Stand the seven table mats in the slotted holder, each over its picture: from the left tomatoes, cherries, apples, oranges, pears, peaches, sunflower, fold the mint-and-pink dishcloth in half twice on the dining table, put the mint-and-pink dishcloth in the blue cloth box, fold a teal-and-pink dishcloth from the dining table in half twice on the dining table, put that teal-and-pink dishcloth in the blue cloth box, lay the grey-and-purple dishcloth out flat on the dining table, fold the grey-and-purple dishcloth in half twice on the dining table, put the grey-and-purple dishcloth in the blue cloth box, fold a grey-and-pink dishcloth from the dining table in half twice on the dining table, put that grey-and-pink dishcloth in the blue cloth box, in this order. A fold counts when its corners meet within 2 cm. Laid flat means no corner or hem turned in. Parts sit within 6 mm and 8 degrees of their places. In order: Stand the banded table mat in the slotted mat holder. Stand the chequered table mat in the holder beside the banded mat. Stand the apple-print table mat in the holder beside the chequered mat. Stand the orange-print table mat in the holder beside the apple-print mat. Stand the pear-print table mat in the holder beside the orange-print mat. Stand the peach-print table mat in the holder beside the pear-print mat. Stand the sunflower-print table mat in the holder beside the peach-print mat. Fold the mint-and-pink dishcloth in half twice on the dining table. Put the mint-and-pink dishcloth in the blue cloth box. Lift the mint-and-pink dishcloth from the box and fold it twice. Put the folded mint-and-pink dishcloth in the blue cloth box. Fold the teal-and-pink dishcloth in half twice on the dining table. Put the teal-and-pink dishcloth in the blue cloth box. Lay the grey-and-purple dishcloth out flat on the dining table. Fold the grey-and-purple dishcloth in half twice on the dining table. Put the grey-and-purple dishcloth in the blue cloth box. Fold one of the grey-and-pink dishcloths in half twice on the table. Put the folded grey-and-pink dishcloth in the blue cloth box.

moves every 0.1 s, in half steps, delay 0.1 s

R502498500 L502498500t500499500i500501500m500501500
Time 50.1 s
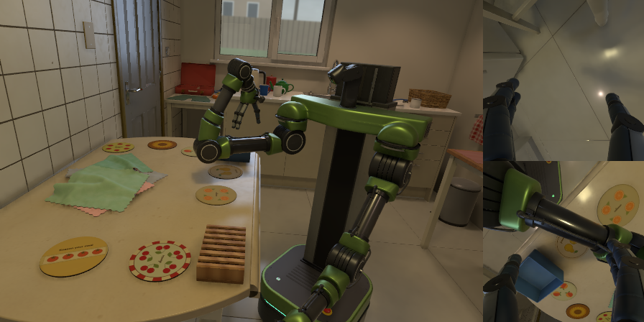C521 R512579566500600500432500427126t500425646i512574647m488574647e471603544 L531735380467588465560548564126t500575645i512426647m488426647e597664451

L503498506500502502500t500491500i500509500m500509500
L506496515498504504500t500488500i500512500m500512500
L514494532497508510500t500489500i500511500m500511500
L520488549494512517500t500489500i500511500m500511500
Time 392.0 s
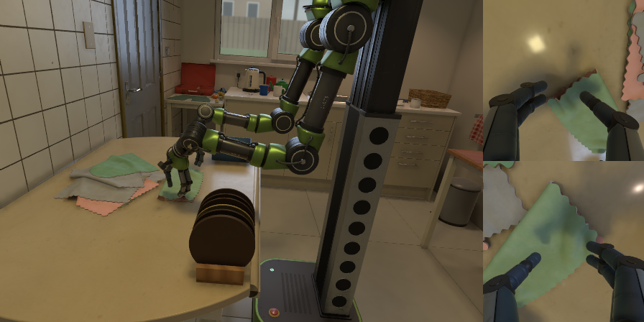C521 R450628558497600497561504579069t500456645i512542647m488542646e549577579 L446623490493600506424490565049t500534645i512467647m488467647e548579472

R495486455502460498500 L458454398493506493500
R495486455502460498500 L458454400493506493500
R495486455502462498500 L461458407493506493500
R495488455502460500500 L466462417495506493500
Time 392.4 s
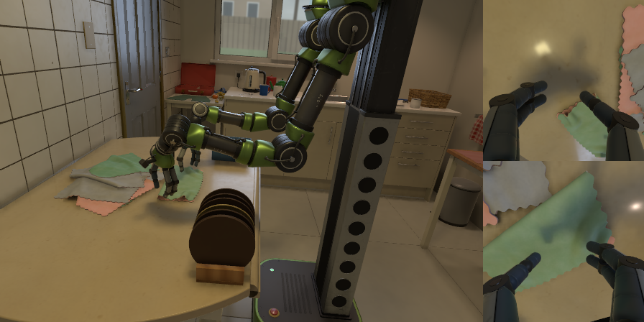C521 R449626549499600498538502592069t500456645i512542647m488542646e543575577 L437615470497600502427497568049t500534645i512467647m488467647e536575467

R495488455502460500500 L475470437
R497488455502462498500 L485478458496502498500
R497486459502464498500 L492486479
R498488466500468498500 L499494492
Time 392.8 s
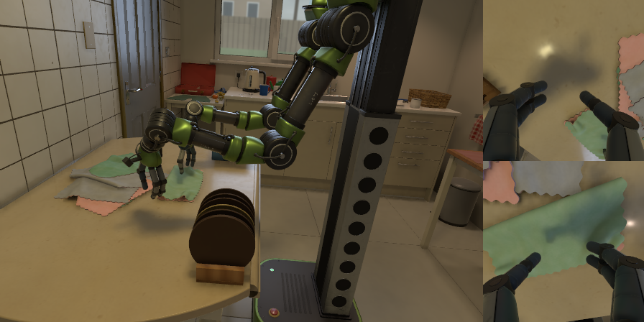C521 R448625542499600500519500598069t500456645i512542647m488542646e537572574 L434611462500600501428499569049t500534645i512467647m488467647e530572464

R499490474500476500500
R500494482500484500500 L502498502500500500500
L502498502
hold
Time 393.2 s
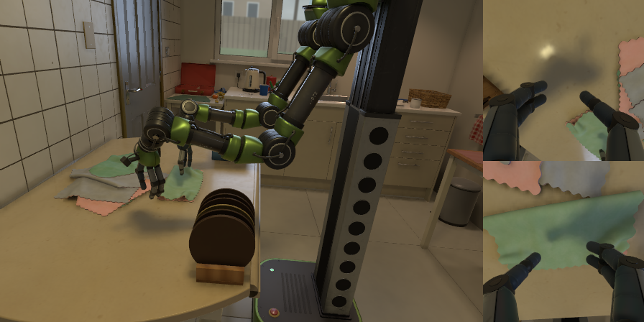C521 R448623538499600500505500600069t500456645i512542647m488542646e534570573 L434611461500600500428500569049t500534645i512467647m488467647e530572464

hold
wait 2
R502504500
R502512498500498500500
R502524496
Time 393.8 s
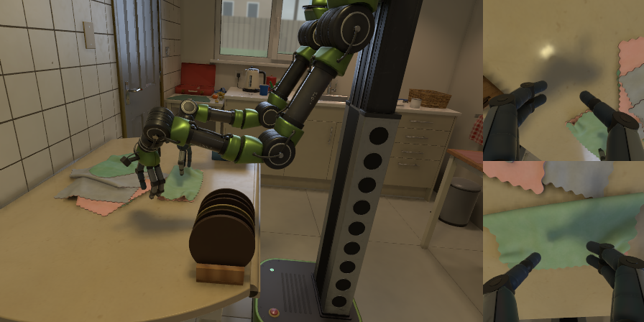C521 R448624537500600500504500600069t500456645i512542647m488542646e534570573 L434611461500600500428500569049t500534645i512467647m488467647e530572464

R503534494500496500500
R503538494
R503536494
R500530496500498500500
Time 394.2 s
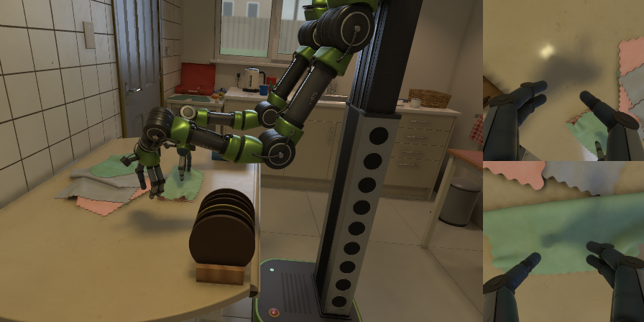C521 R448630536500600500502500600069t500456645i512542647m488542646e533570572 L434611461500600500428500569049t500534645i512467647m488467647e530572464

R502526498
R502520500
R502520500
R502516502
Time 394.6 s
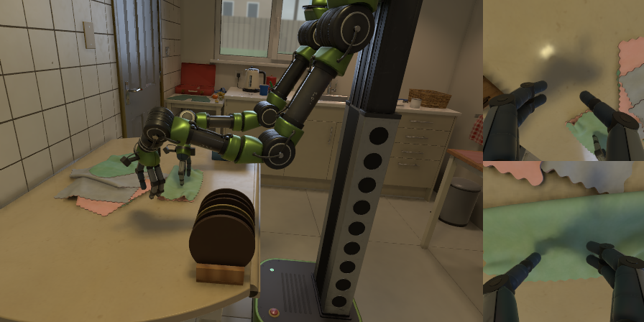C521 R448634536500600500502500600069t500456645i512542647m488542646e532569572 L434611461500600500428500569049t500534645i512467647m488467647e530572464

R502514502
R502510502
R502506500
R502504500
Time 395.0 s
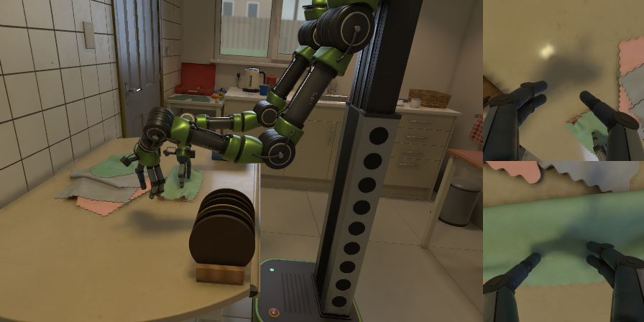C521 R448637536500600500502500600069t500456645i512542647m488542646e532569572 L434611461500600500428500569049t500534645i512467647m488467647e530572464

hold
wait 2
R502500502t500504500i500496500m500496500
R504502502t500505500i500495500m500495500
Rt500505500i500495500
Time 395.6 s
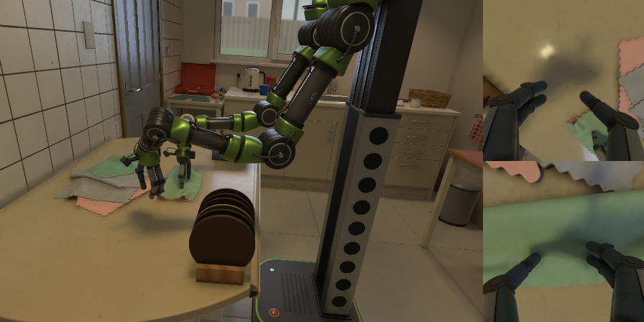C521 R448637536500600500502500600064t500459645i512540647m488540646e532569572 L434611461500600500428500569049t500534645i512467647m488467647e530572464

Rt500505500i500495500m500495500
Rt500505500i500495500m500495500
Rt500505500i500495500m500495500
Rt500505500i500495500m500495500
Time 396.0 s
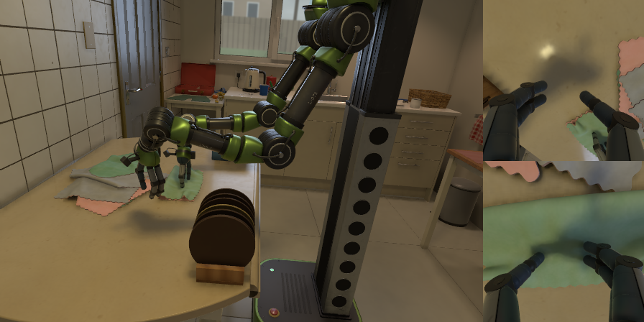C521 R448637536500600500502500600056t500463645i512537647m488536646e532569572 L434611461500600500428500569049t500534645i512467647m488467647e530572464

Rt500505500i500495500m500495500
Rt500505500i500495500m500495500
Rt500505500i500495500m500495500
Rt500505500i500495500m500495500
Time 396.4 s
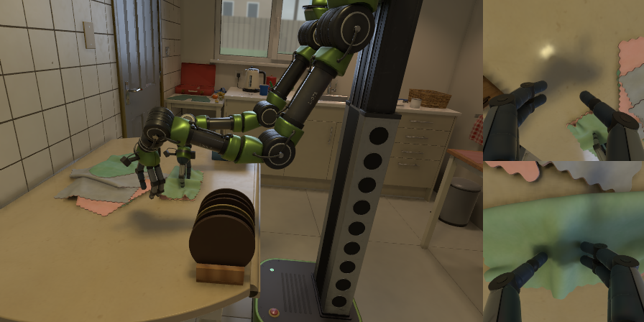C521 R448637536500600500502500600045t500469646i512532647m488531646e532569572 L434611461500600500428500569049t500534645i512467647m488467647e530572464

Rt500505500i500495500m500495500
Rt500505500i500495500m500495500
Rt500505500i500495500m500495500
Rt500505500i500495500m500495500
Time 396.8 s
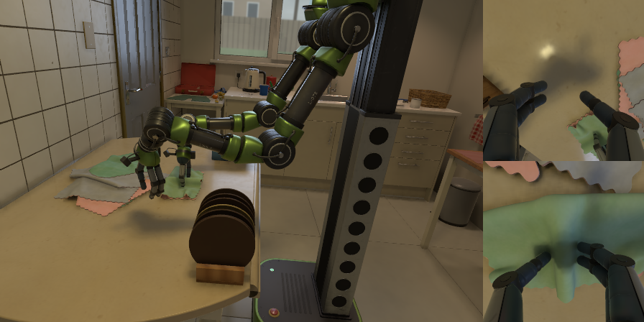C521 R448637536500600500502500600037t500474646i512528647m488526646e532569572 L434611461500600500428500569049t500534645i512467647m488467647e530572464

Rt500505500i500495500m500495500
Rt500505500i500495500m500495500
Rt500505500i500494500m500495500
Rt500505500i500494500m500495500
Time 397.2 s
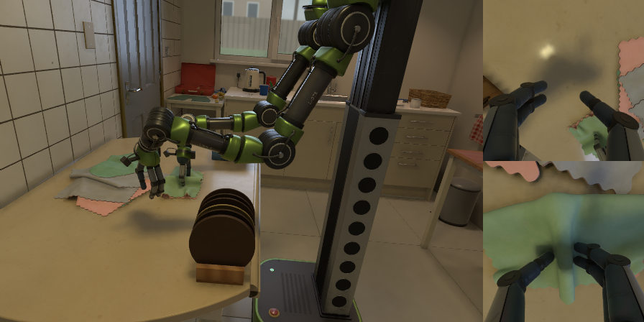C521 R448637536500600500502500600026t500479646i512523647m488521647e532569572 L434611461500600500428500569049t500534645i512467647m488467647e530572464

Rt500505500i500494500m500495500
Rt500506500i500494500m500495500
Rt500506500i500494500m500495500
Rt500506500i500494500m500495500
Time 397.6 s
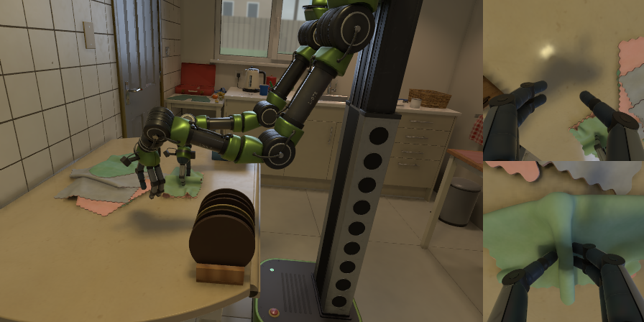C521 R448637536500600500502500600015t500485646i512517647m488516647e532569572 L434611461500600500428500569049t500534645i512467647m488467647e530572464

Rt500506500i500494500m500495500
Rt500506500i500493500m500495500
Rt500507499i500493499m500494500
Rt500502499i500492499m500494500
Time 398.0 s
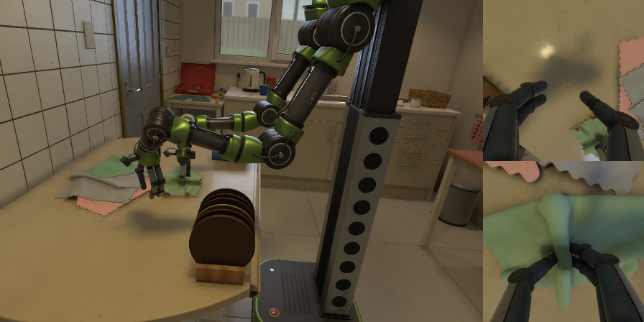C521 R448637536500600500502500600006t500489647i512512648m488512647e532569572 L434611461500600500428500569049t500534645i512467647m488467647e530572464

Ri500494499m500493499
Ri500497499m500492499
Rm500492499
R502498500t500513495i500489496m500491496
R502494500t500522489i500482492m500484491
R502486500t500529483i500476488m500478487
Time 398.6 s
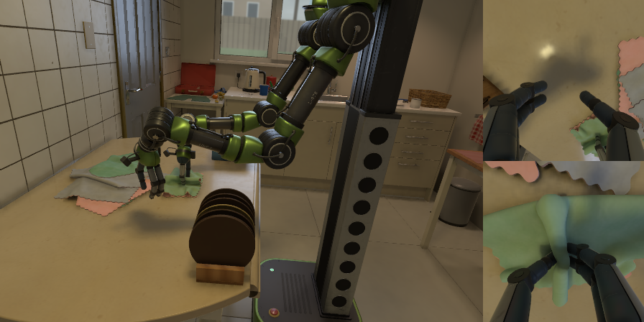C521 R448637536500600500502500600003t500488647i512509647m488508648e532569572 L434611461500600500428500569049t500534645i512467647m488467647e530572464

R502476500m500478488
R502468500
R502460500
R506452499
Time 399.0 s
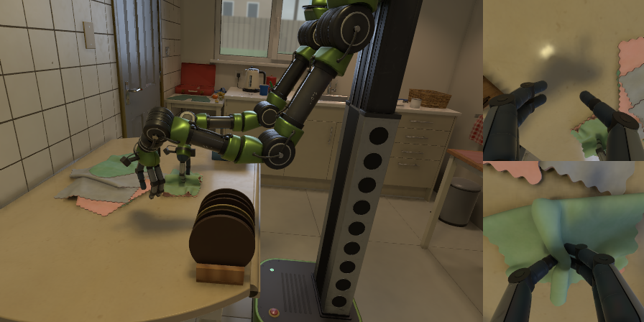C521 R448633536500600500502500600001t500490646i512508647m488508647e533570572 L434611461500600500428500569049t500534645i512467647m488467647e530572464

R508442497
R513434494
R515430490
R518432484498500500500
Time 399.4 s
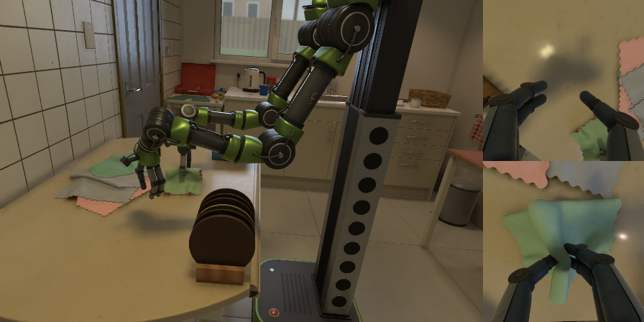C521 R449624535500600500502500600001t500490646i512508647m488508647e534570572 L434611461500600500428500569049t500534645i512467647m488467647e530572464

R523436479496500500500
R528442471
R533448464494502499500
R537454458492502499500m500479489
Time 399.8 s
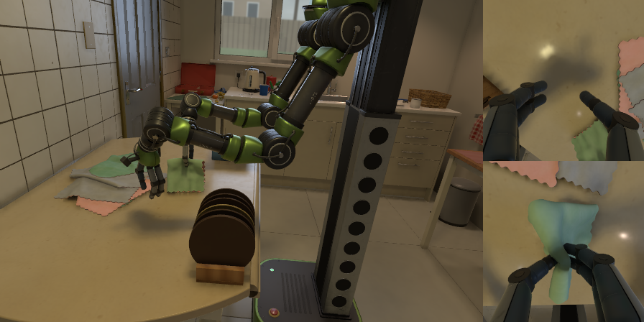C521 R453613531500600499502501600001t500490646i512508647m488508647e537571571 L434611461500600500428500569049t500534645i512467647m488467647e530572464

R540460454492502499500
R540464452492500501500
R540466452492500501500
R536468456492502501500
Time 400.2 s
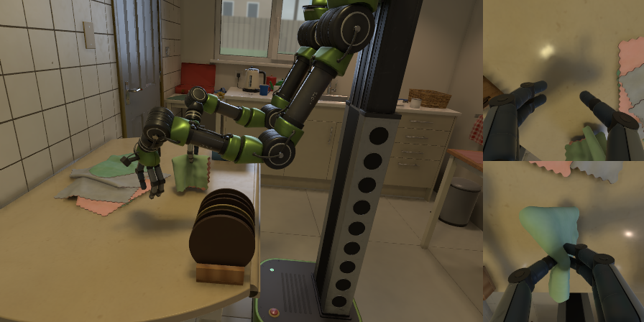C521 R459606523499600494502506600001t500490646i512507647m488508647e540573569 L434611461500600500428500569049t500534645i512467647m488467647e530572464

R533472462492502499500
R526478471
R519484480496500500500
hold
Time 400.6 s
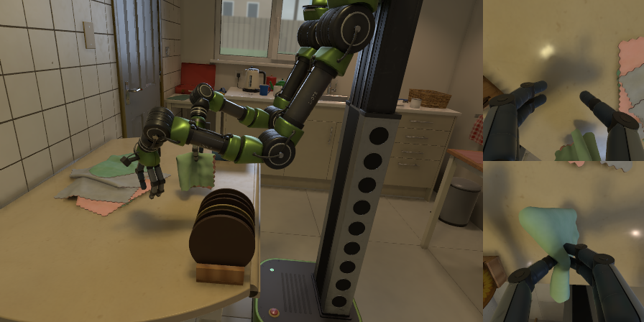C521 R464602516499600491503509600001t500490646i512507647m488508647e543574568 L434611461500600500428500569049t500534645i512467647m488467647e530572464

R504496497498500500500
hold
hold
hold
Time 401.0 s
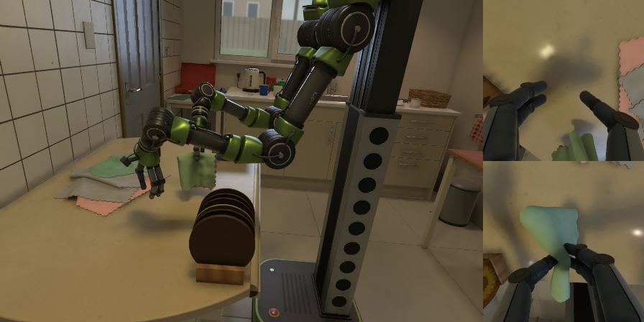C521 R465601515500599490503510599001t500490646i512507647m488508647e543574568 L434611461500600500428500569049t500534645i512467647m488467647e530572464

hold
hold
hold
hold
